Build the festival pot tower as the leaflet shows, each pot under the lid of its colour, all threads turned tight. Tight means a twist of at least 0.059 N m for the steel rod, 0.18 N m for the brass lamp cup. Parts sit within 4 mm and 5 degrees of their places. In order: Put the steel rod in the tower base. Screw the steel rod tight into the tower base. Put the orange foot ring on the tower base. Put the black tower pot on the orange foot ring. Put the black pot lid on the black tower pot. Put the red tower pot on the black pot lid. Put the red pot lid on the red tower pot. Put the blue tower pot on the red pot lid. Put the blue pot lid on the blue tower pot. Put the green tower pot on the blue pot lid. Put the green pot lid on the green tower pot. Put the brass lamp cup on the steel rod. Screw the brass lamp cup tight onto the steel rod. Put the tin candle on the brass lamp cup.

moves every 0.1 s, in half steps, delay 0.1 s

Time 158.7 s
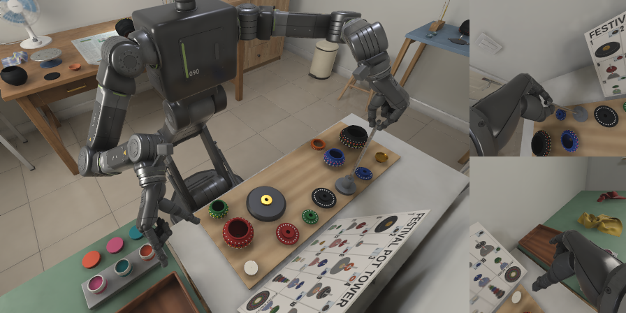C546 R471629310564567462449500414068t515491624i515603625m506544574r490540566l479539559e394641379 L601607382500600500416500554000t515466624i516446626m507456568r490460560l479461554e593575473

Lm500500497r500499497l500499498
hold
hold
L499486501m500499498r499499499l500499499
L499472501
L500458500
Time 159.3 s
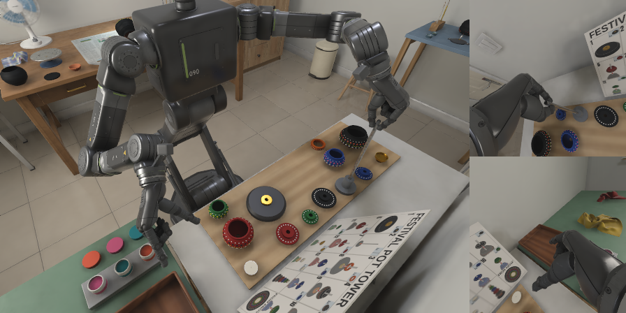C546 R471629310564567462449500414068t515491624i515603625m506544574r490540566l479539559e394641379 L601607382500600500416500554000t515466624i516446626m507456564r490459557l479460552e593575473

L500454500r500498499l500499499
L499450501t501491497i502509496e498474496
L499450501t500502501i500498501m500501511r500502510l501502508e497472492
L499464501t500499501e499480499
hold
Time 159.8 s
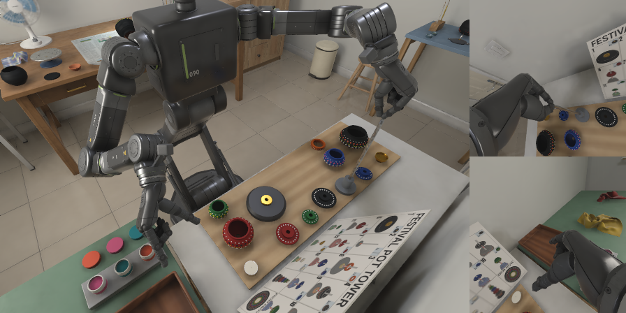C546 R471629310564567462449500414068t515491624i515603625m506544574r490540566l479539559e394641379 L601597382500600500416500554000t515462623i517451624m507456565r490458558l478459552e592570471

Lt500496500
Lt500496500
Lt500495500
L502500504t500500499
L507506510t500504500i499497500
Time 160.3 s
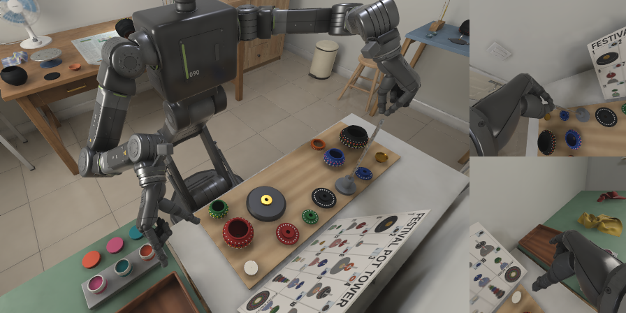C546 R471629310564567462449500414068t515491624i515603625m506544574r490540566l479539559e394641379 L601595382500600500416500554000t515460625i517448626m507456574r490460566l479461559e592569471

L513510512t500510500i499490500
Lt500511500i498487500
Lt500509500i499489500
hold
hold
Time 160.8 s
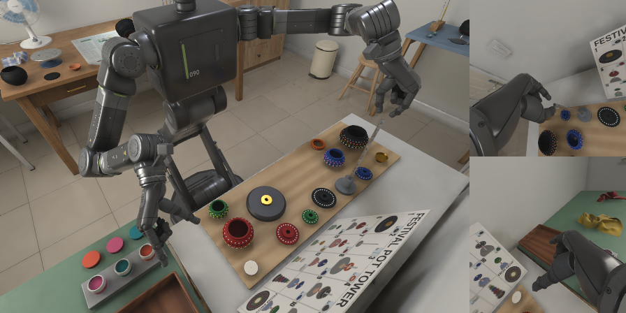C546 R471629310564567462449500414068t515491624i515603625m506544574r490540566l479539559e394641379 L602596384500600500416500554010t515471624i515436626m507456574r490460566l479461559e593570473

L499514501t500499500i499500500
L499530501t500503500i500496500
L500542503
L500538503
L499536501
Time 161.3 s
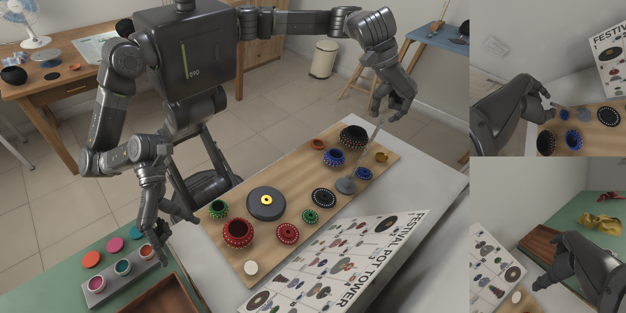C546 R471629310564567462449500414068t515491624i515603625m506544574r490540566l479539559e394641379 L602601384500600500416500554015t515474624i515432626m507456574r490460566l479461559e593572473

L499530501
L499518501
L499506501
hold
hold
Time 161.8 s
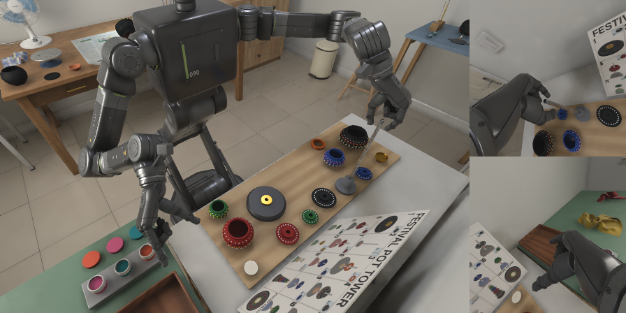C546 R471629310564567462449500414068t515491624i515603625m506544574r490540566l479539559e394641379 L602608384500600500416500554017t515475624i515431626m507456574r490460566l479461559e593575474

Lt500494500i500505500
hold
L497496500t500494500i500506500
Lt500495500i500506500
Lt500496500i500506500
Lt500496500i500506500
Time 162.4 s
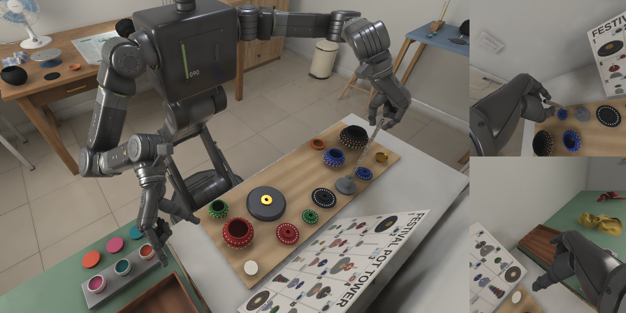C546 R471629310564567462449500414068t515491624i515603625m506544574r490540566l479539559e394641379 L602607384500600500416500554006t515468625i515438626m507456574r490460566l479461559e593575474

Lt500495500i501506500
Lt500495500i501506500
Lt500495500i501507500
Lt500497499i500504499
Lt501493497i501508496m500500498r500499498l500500499
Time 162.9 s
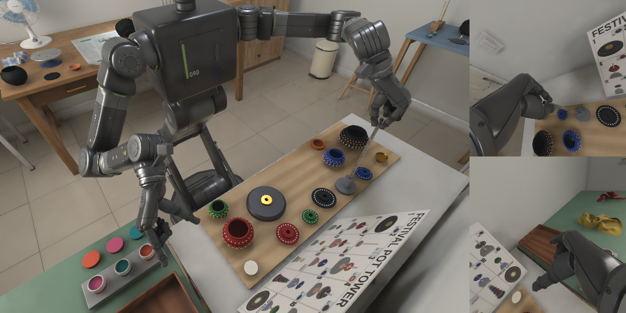C546 R471629310564567462449500414068t515491624i515603625m506544574r490540566l479539559e394641379 L602607384500600500416500554000t515464625i516444627m507456574r490460566l479461559e593575474

Lt501488495i502511495m500500497r500500497l500500497
Lt501489496i502507496m500500497l501500497
Lt500496499i501503499m500500497r500500497
L500498503t500498500i500501500
Lt500506501i499494501m500500501r500500501l500500501
Lt499513501i498486501m500501504r500500502l500500502
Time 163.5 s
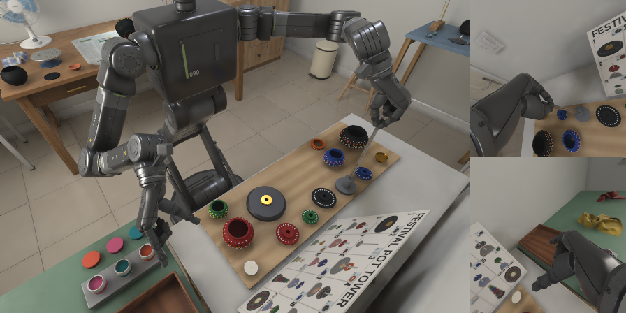C546 R471629310564567462449500414068t515491624i515603625m506544574r490540566l479539559e394641379 L602607384500600500416500554000t516460623i517448625m507456570r490460562l479461556e593575474

Lt499515501i498483501l500500503
Lt499512500i498486500m500500502r500500502
Lt500506500i499493500m500500501r500500502
Lt500502500i500498500
hold
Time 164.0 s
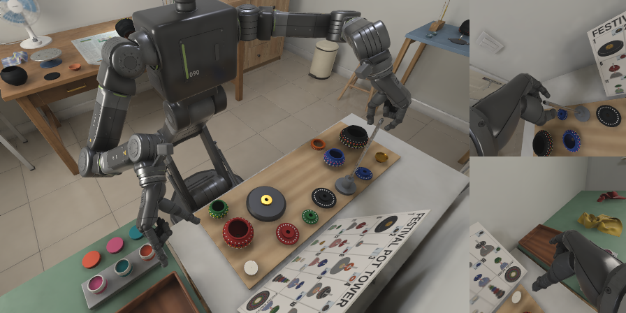C546 R471629310564567462449500414068t515491624i515603625m506544574r490540566l479539559e394641379 L602607384500600500416500554017t515476624i515430625m507457574r490460565l479461559e593575474

hold
hold
hold
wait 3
L499498504
L496498507
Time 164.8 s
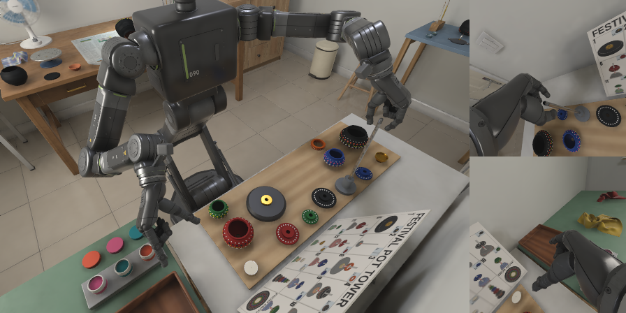C546 R471629310564567462449500414068t515491624i515603625m506544574r490540566l479539559e394641379 L602607384500600500416500554018t515476625i515430626m507457574r490460566l479461559e593575474

hold
hold
L500498503
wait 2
Lt500494500i500506500
hold
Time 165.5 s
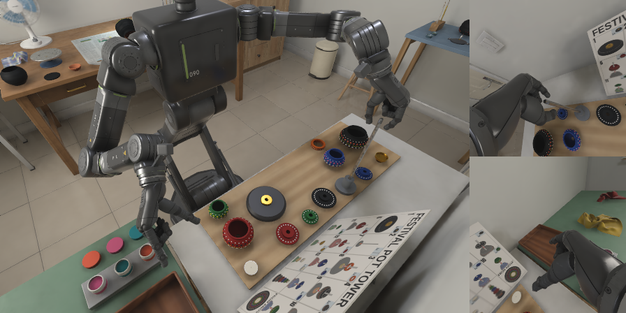C546 R471629310564567462449500414068t515491624i515603625m506544574r490540566l479539559e394641379 L602607385500600500416500554018t515476625i515430626m507457574r490460566l479461559e593575475

Lt500494500i500506500
Lt500495500i500507500
Lt500496500i500506500
Lt500495500i501507500
Lt500495500i501507500
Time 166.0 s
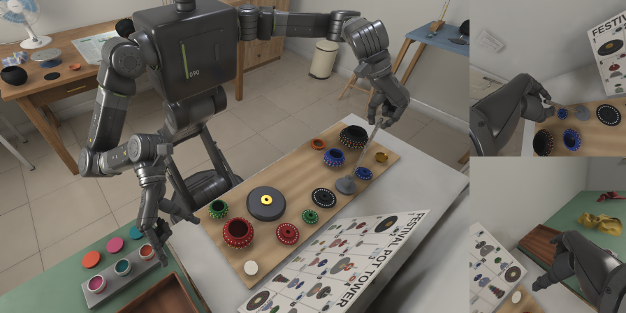C546 R471629310564567462449500414068t515491624i515603625m506544574r490540566l479539559e394641379 L602607385500600500416500554005t515468625i515440626m507457574r490460566l479461559e593575475

Lt500495500i501507500
Lt500498499i500504499
Lt500494498i501508497m500500499r500500499l500500499
Lt501488495i502511495m500500497r500500497l500500497
Lt502483494i502511495
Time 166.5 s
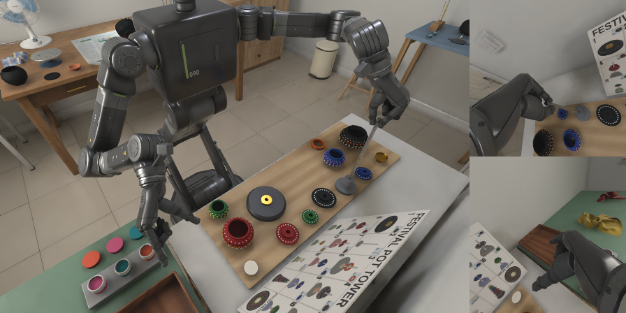C546 R471629310564567462449500414068t515491624i515603625m506544574r490540566l479539559e394641379 L602607385500600500416500554000t515467625i516447626m507457574r490460566l479461559e593575475

Lm500500497r500500497
L499498501t502484496i503515495m500500497r500500497l501499498
Lm500500497l501499498
Lm500500497r500500497l501499498
Li501516494m500500497r500500497l500500498
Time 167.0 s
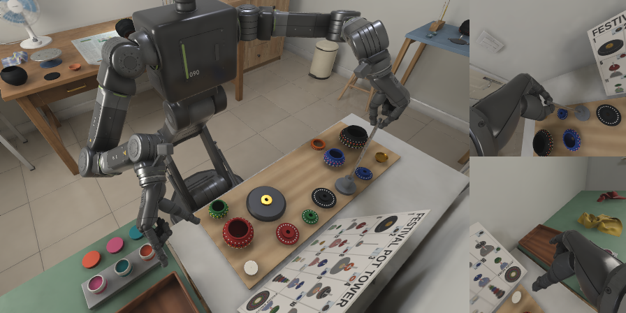C546 R471629310564567462449500414068t515491624i515603625m506544574r490540566l479539559e394641379 L602607385500600500416500554000t515464625i518445627m507457569r490460561l479460555e593575475

Lt501489497i500512496m500500497l500500498
Lt501493498i500509497m500500497r500499498l500500498
Lm500499498l500499499
Lt502492497m500499500r500498500
Lt502491497
hold
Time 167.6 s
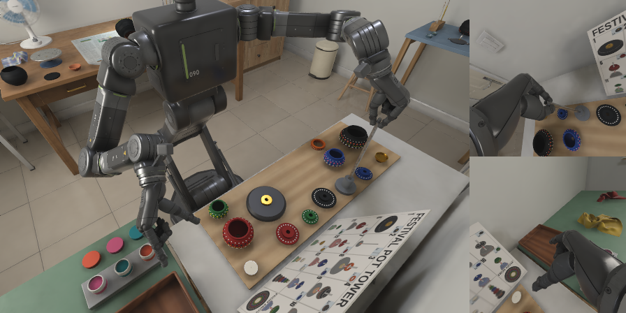C546 R471629310564567462449500414068t515491624i515603625m506544574r490540566l479539559e394641379 L602607385500600500416500554000t515465625i516445626m507456565r490458558l479459552e593575475

Lt501493498i501506498
Lt500498499i500502499
Lt500501500i500499500
Lt500502500i500499500
Lt500502500i500498500
Lt500502500
Lt500505500i499493500m500500501r500501501l500501501
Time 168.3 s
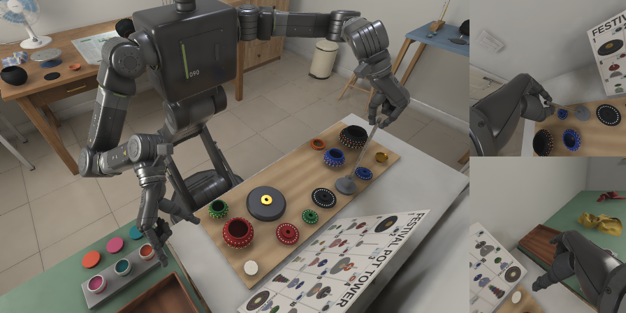C546 R471629310564567462449500414068t515491624i515603625m506544574r490540566l479539559e394641379 L602607385500600500416500554003t515467625i516443626m507456565r490458558l479459552e593575475

Lt500509500i499489499m500502504r500502503l500500503
Lt500509500i499488499m500501505r500501505l500500503
Lt500505499i499492499m499499504l500501503
Li500497500m499499504r500499503l500501502
Lt500499500m500500502r500500502
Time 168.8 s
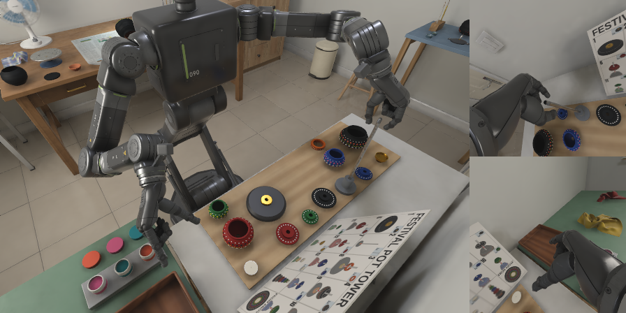C546 R471629310564567462449500414068t515491624i515603625m506544574r490540566l479539559e394641379 L602607385500600500416500554019t515476624i515430625m506456571r490459563l478460556e593575475

Lm500500502r500500502l500500502
Lm500500502
Lr500500501
Ll501500501
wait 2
L497498503l500501501
L494496503
hold
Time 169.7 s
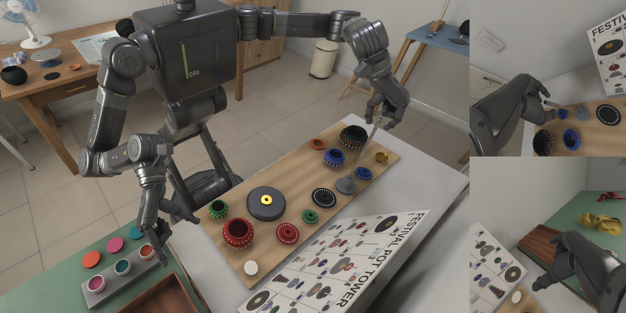C546 R471629310564567462449500414068t515491624i515603625m506544574r490540566l479539559e394641379 L602607385500600500416500554017t515476625i515430626m506456574r490459566l479461559e593575475

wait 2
Lt501497500i500503500
Lt501494500i500505500
Lt500494500i500505500
Lt500495500i500506500
Lt500496500i500506500
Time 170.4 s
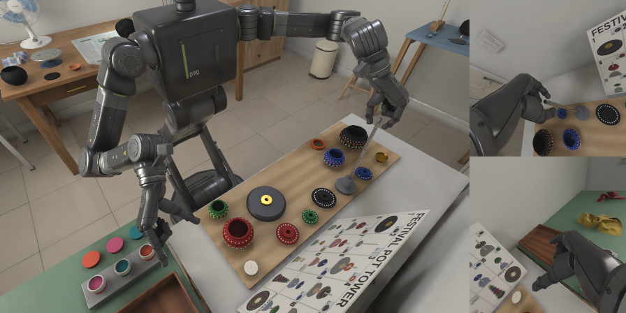C546 R471629310564567462449500414068t515491624i515603625m506544574r490540566l479539559e394641379 L601607385500600500416500554010t515470625i515435626m506456574r490459566l479461560e593575475

Lt500495500i500506500
Lt500495500i501506500
Lt500495500i501506500
Lt500495500i501506500
Lt500498499i500503499
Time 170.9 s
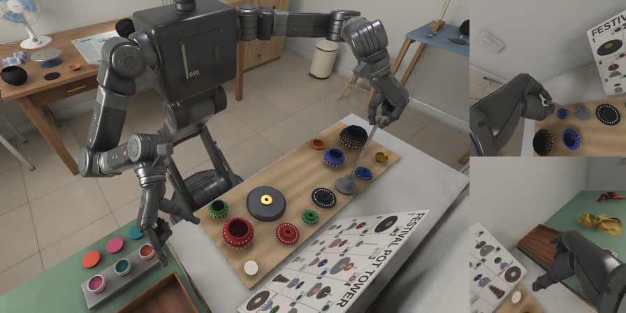C546 R471629310564567462449500414068t515491624i515603625m506544574r490540566l479539559e394641379 L601607385500600500416500554001t515465625i516442626m506456574r490459566l479461560e593575475

Lt500493497i501508497m500500499r500500499l500500499
Lt501488496i502512495m500500497r500500497l501500497
Lt501486495i502513495
Li502513495m500500497r500500497l501499497
Lm500500497r500500497l501500497
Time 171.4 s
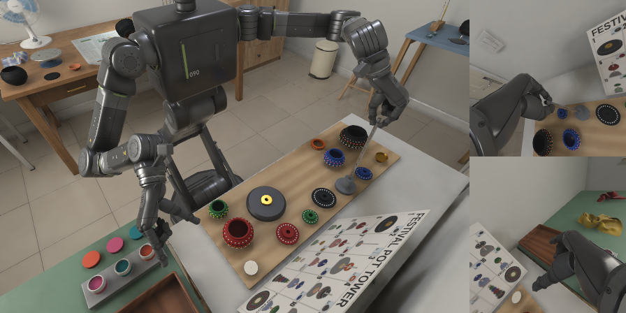C546 R471629310564567462449500414068t515491624i515603625m506544574r490540566l479539559e394641379 L601607385500600500416500554000t515464624i516444626m506456572r490460563l479461557e593575475

Lm500500497
Lm500500497r499500497l500500498
hold
Lm500500497r500499497l500499498
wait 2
L499486499m500500497r499499498l500499499
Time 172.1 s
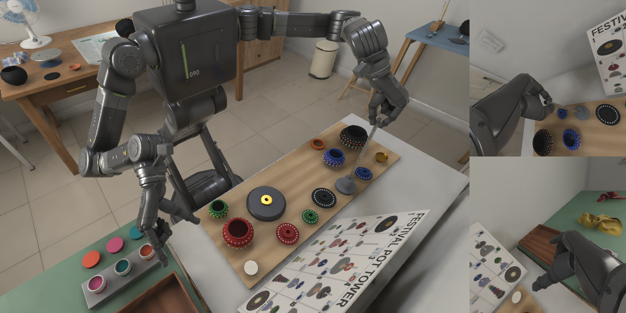C546 R471629310564567462449500414068t515491624i515603625m506544574r490540566l479539559e394641379 L601607385500600500416500554000t515463624i516444626m506456566r490459558l479460553e593575475

L497472494
L496460490
L493456490m500499499r500499499l500499499
L494450492e497474489
L496446496
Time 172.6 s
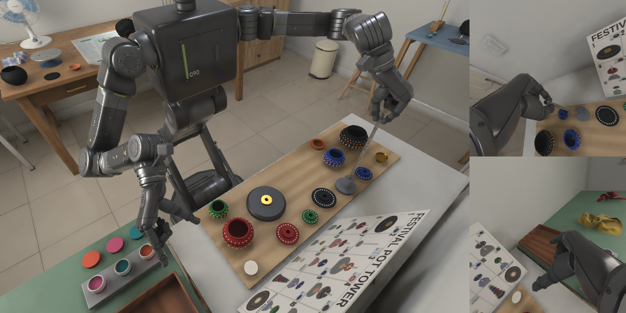C546 R471629310564567462449500414068t515491624i515603625m506544574r490540566l479539559e394641379 L601602383500600500416500554000t515463624i516444626m506455563r490458556l478459551e593573473

L496444499
L490446499
L482454496500504500500
L466468492500508500500
L449482490500512500500
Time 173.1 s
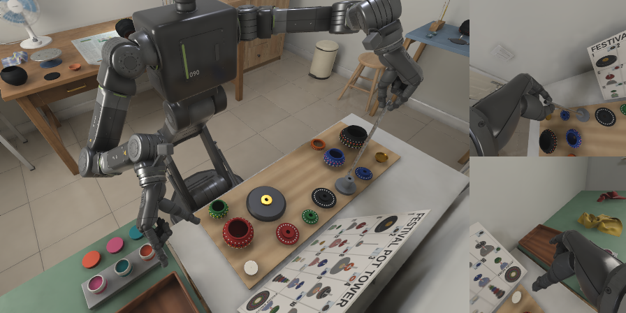C546 R471629310564567462449500414068t515491624i515603625m506544574r490540566l479539559e394641379 L599590382500600500416500555000t515463624i516444626m506455563r490458556l478458551e592567470

L433490486500514500500
L419496484500518500500
L409496480500520500500e491488472
L403496477500522500500
L405494478500522500500
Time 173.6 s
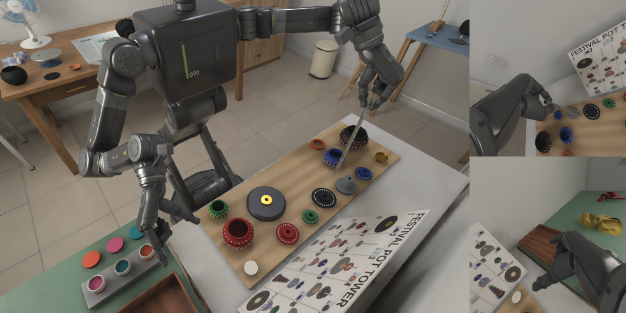C546 R471629310564567462449500414068t515491624i515603625m506544574r490540566l479539559e394641379 L583588378500600500424500565000t515463624i516444626m506455563r490458556l478458551e590565465

L409496480500520500500
L413496481499518501500
L416496481499518501500
L418496482500518500500
L419496484500520500500
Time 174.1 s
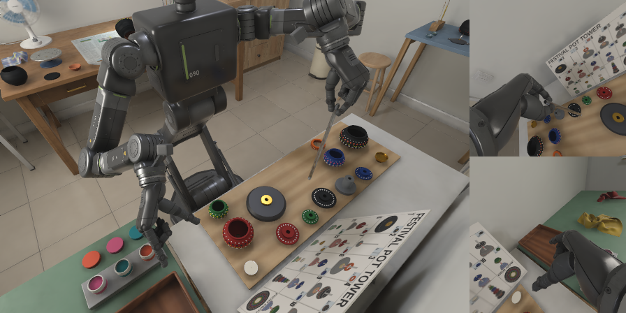C546 R471629309564567462449500414068t515491624i515603625m506544574r490540566l479539559e394641379 L561588373500600500435500576000t515463624i516444626m506455563r490458556l478458551e587564455

L419496484500518500500e478486460
L420496482499518501500
L422498484499518501500
L429506485500516503500
L437516487500512500500
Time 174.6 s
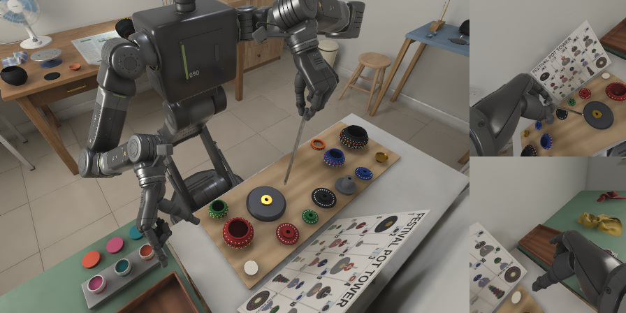C546 R471629309564567462449500414068t515491624i515603625m506544574r490540566l479539559e394641379 L542587368500600500448500585000t515463624i516444626m506455563r490458556l478458551e581562445

L452526490500508500500
L462534494
L472538495
L476540496
L483534498
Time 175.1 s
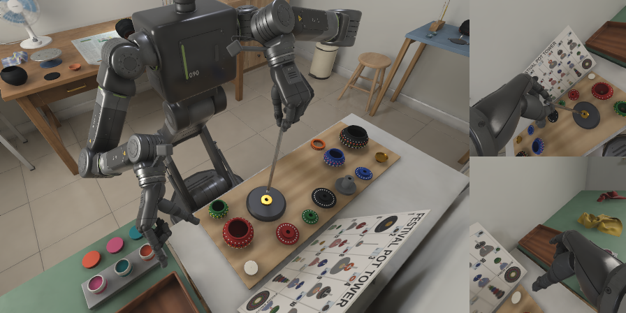C546 R471629309564567462449500414068t515491624i515603625m506544574r490540566l479539559e394641379 L530594366500600500453500588000t515463624i516444626m506455563r490458556l478458551e577565438

L489526500500502500500
hold
L497502503
hold
hold
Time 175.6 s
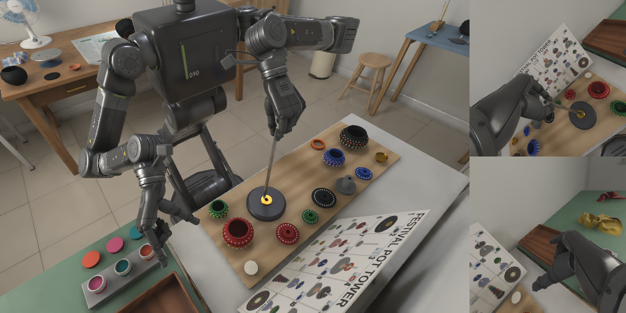C546 R471629309564567462449500414068t515491624i515603625m506544574r490540566l479539559e394641379 L527600365500600500454500589000t515463624i516444626m506455563r490458556l478458551e576568436

hold
hold
L504496504
hold
hold
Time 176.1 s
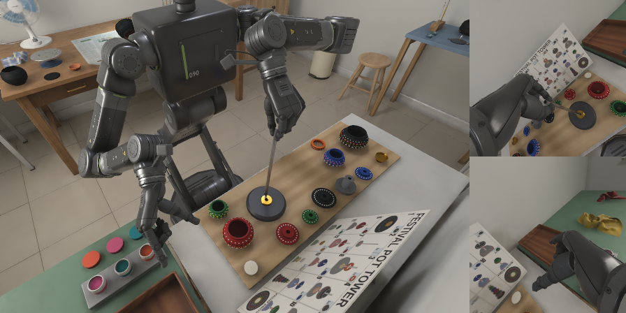C546 R471629309564567462449500414068t515491624i515603625m506544574r490540566l479539559e394641379 L527600365500600500454500589000t515463624i516444626m506455563r490458556l478458551e577568437

L502498504
hold
hold
L500500503
L499504501500500497500
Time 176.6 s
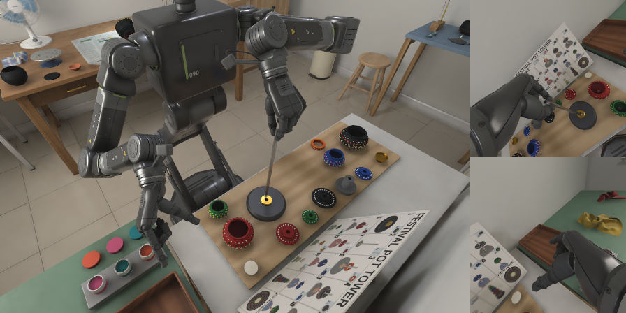C546 R471629309564567462449500414068t515491624i515603625m506544574r490540566l479539559e394641379 L528600365500600500454500589000t515463624i516444626m506455563r490458556l478458551e577568437

L499508501498500496500
L499510501500500494500
L500510503
L500510503
L501508501
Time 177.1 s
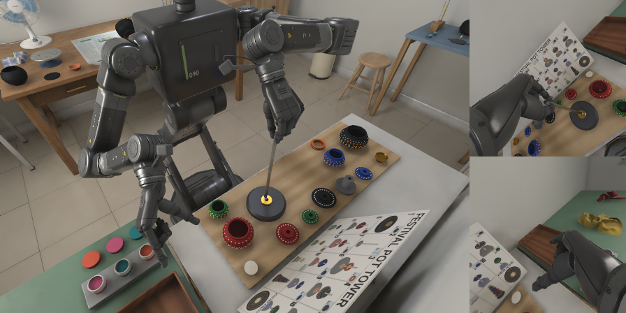C546 R471629309564567462449500414068t515491624i515603625m506544574r490540566l479539559e394641379 L527602365503600500454501589000t515463624i516444626m506455563r490458556l478458551e576568436

L503508503
L500496503t502487496r500499500
hold
L500496503
hold
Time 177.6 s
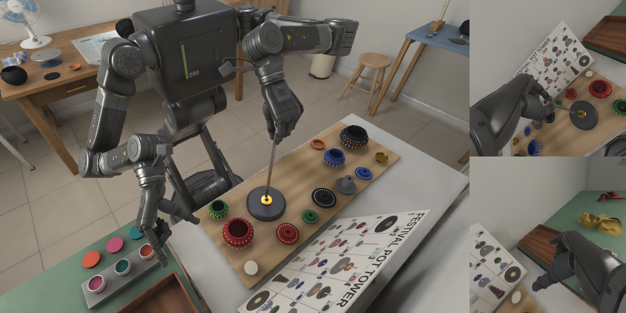C546 R471629309564567462449500414068t515491624i515603625m506544574r490540566l479539559e394641379 L527603365503600500454501589000t515463624i516444626m506455563r490457556l478458551e576569436

hold
hold
L501492501
L501486501497498500500
L501486501
hold
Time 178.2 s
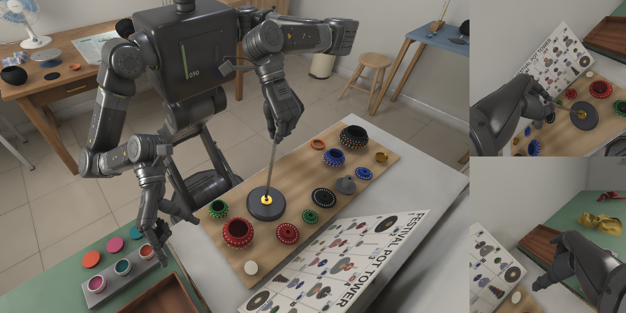C546 R471629309564567462449500414068t515491624i515603625m506544574r490540566l479539559e394641379 L527602365503600499453502588000t515463624i516444626m506455563r490457556l478458551e576568436

hold
hold
L501498501500500497500
L500498500500500494500
L501502499
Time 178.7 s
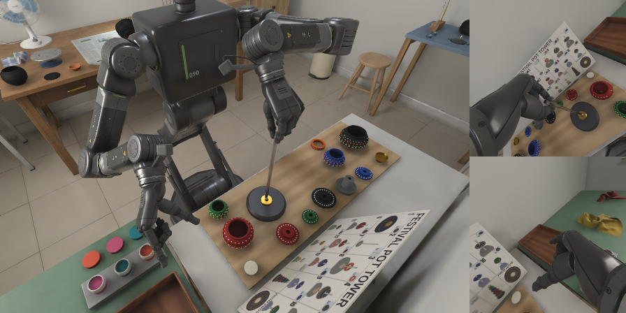C546 R471629309564567462449500414068t515491624i515603625m506544574r490540566l479539559e394641379 L527602364504600499453503588000t515463624i516444626m506455563r490457556l478458551e576568436

L501504501
L500508503
L502508504
L500510503
L500496503
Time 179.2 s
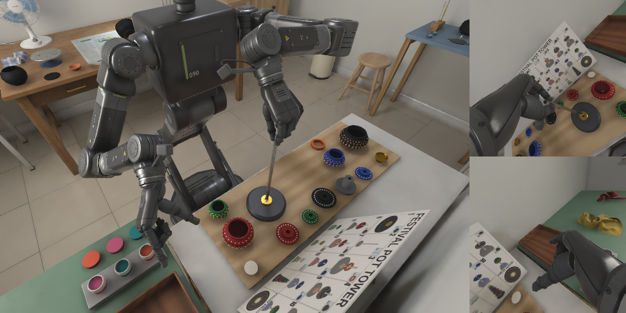C546 R471629309564567462449500414068t515491624i515603625m506544574r490540566l479539559e394641379 L528603364505600499453504588000t515463624i516444626m506455563r490457556l478458551e575569435

L500496503
hold
hold
hold
hold
L500490503500502500500
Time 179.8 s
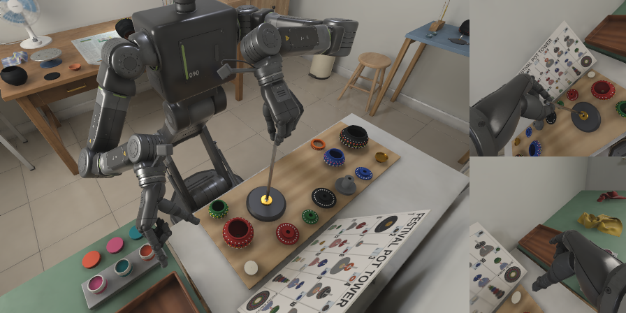C546 R471629309564567462449500414068t515491624i515603625m506544574r490540566l479539559e394641379 L528603364505600499453503588000t515463624i516444626m506455563r490457556l478458551e575569435

L500484503501502499500
L500482503
hold
L500494503
hold
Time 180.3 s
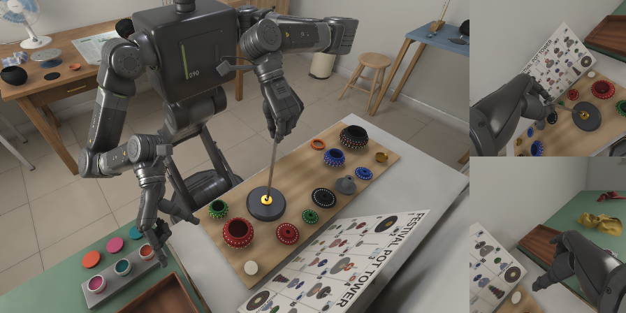C546 R471629309564567462449500414068t515491624i515603625m506544574r490540566l479539559e394641379 L527601364506600500454503589000t515463624i516444626m506455563r490457556l478458551e575567435

hold
L502500504
L502502507501500501500
L500506508
L502508507
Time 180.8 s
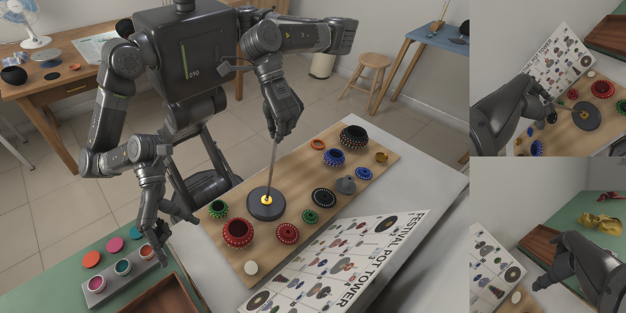C546 R471629309564567462449500414068t515491624i515603625m506544574r490540566l479539559e394641379 L528602365506600500454502589000t515463624i516444626m506455563r490457556l478458551e575568435

L502510504
L502510504
L500510503
L500496503
hold
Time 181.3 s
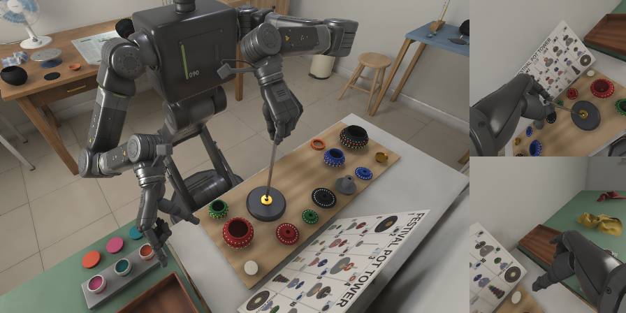C546 R471629310564567462449500414068t515491624i515603625m506544574r490540566l479539559e394641379 L527604365506600500454503589000t515463624i516444626m506455563r490457556l478458551e576569435

hold
hold
hold
hold
L500490503500500503500
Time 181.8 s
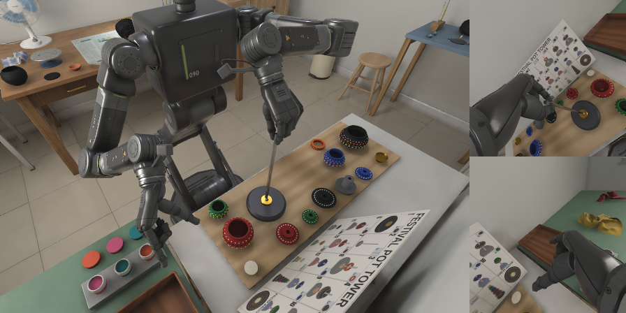C546 R471629309564567462449500414068t515491624i515603625m506544574r490540566l479539559e394641379 L528603365505600501454502589000t515463624i516444626m506455563r490457556l478458551e576569435

L500484503
L500484503
L500490503499500501500
hold
hold
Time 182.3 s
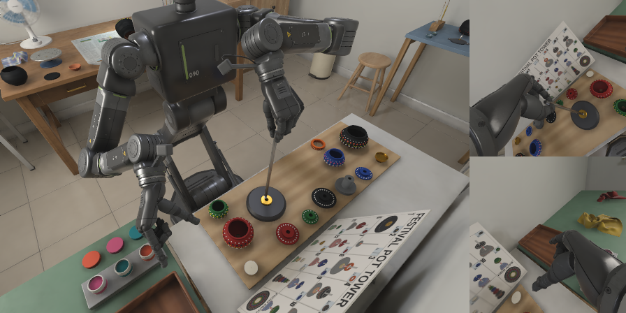C546 R471629309564567462449500414068t515491624i515603625m506544574r490540566l479539559e394641379 L527601365504600501454501589000t515463624i516444626m506455563r490457556l478458551e576568435

hold
L503500503
L501502501499500499500
L503506500
L501508501
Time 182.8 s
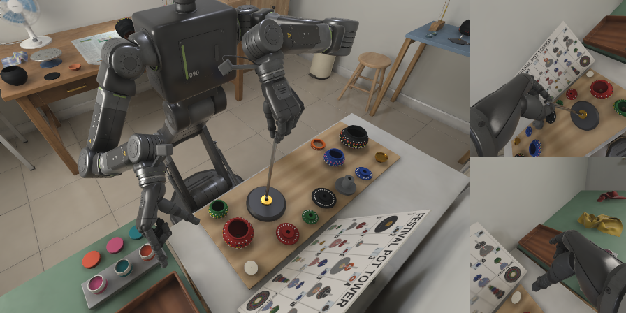C546 R471629309564567462449500414068t515491624i515603625m506544574r490540566l479539559e394641379 L527602365504600500454502589000t515463624i516444626m506455563r490457556l478458551e576569435

L503508503
L502508504
L502508504
L500496503
hold
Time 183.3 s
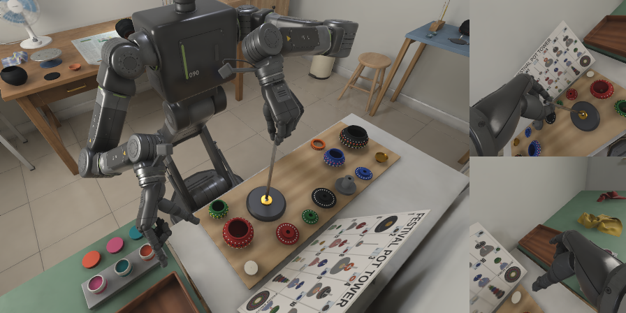C546 R471629310564567462449500414068t515491624i515603625m506544574r490540566l479539559e394641379 L528603365504600500454502589000t515463624i516444625m506455563r490457556l478458551e576570435

hold
hold
hold
hold
L500490506500500497500
